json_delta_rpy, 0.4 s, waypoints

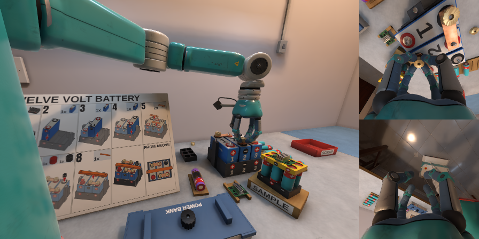R 350 -375 283, 0 0 -100, -82 58 0, 31, tips 0 -23 124, 22 0 123, 0 22 123, -22 0 123. L 545 185 123, 0 0 -100, 26 97 0, 16, tips 0 15 122, 15 0 122, 0 -15 122, -15 0 122. Base. Head 46 14. Camera 142 67 279, 67 70 -25, 72 -70 0

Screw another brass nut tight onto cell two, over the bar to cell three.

{"right": {"position": {"x": 0.3, "y": -0.1, "z": -0.1}, "thumb": {"thumb_x": 0.0, "thumb_y": -0.1, "thumb_z": 0.0}, "index": {"index_x": 0.2, "index_y": 0.0, "index_z": 0.3}, "middle": {"middle_x": 0.0, "middle_y": 0.3, "middle_z": 0.1}, "ring": {"ring_x": -0.3, "ring_y": 0.0, "ring_z": 0.1}}, "left": {"position": {"x": -0.1, "y": -0.6, "z": -1.4}, "rotation": {"roll": 0.0, "pitch": 0.1, "yaw": -52.6}, "grip": 0.01, "thumb": {"thumb_x": 0.0, "thumb_y": -12.2, "thumb_z": -6.8}, "index": {"index_x": -17.5, "index_y": 1.0, "index_z": -9.9}, "middle": {"middle_x": 0.0, "middle_y": 16.5, "middle_z": -9.0}, "ring": {"ring_x": 19.0, "ring_y": 1.0, "ring_z": -11.0}}}
